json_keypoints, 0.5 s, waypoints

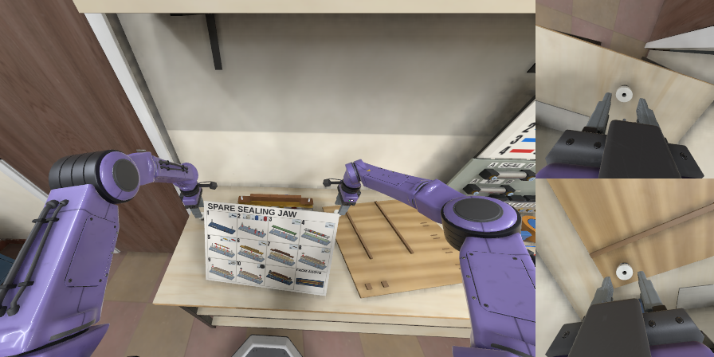R 627 -291 76, 0 0 -100, -100 2 0, 46. L 591 327 65, 0 0 -100, 99 13 0, 46. Base. Camera 132 4 708, 72 3 -69, 5 -100 0
{"right": {"points": [627.1, -291.6, 195.5, 660.2, -292.0, 75.6, 594.6, -290.8, 75.4]}, "left": {"points": [591.1, 326.9, 185.5, 623.9, 331.3, 65.4, 558.0, 322.8, 65.5]}, "base": [0.0, 0.0, 0.000]}

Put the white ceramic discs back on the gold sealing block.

{"right": {"points": [627.3, -293.6, 161.5, 660.3, -294.0, 41.6, 594.7, -292.8, 41.5]}, "left": {"points": [589.1, 326.8, 153.5, 621.9, 331.5, 33.4, 556.0, 322.4, 33.5]}}
